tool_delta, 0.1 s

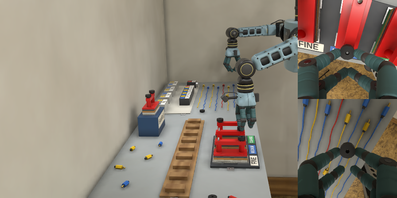R 482 463 2511, 0 100 0, 98 0 21, 22, tips 19 -19 131, 19 20 131, -19 13 129, -19 -13 130. L 333 494 1498, 0 100 0, -3 0 100, 19, tips 19 17 130, 19 -18 131, -19 -4 126, -19 6 126. Base. Camera 596, -2 24 97, 100 6 0

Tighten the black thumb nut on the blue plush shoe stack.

R500500500500500500484t500504499i500493498 L500497500500500520485t500472486i500540474m500524482r500475482 B500500500
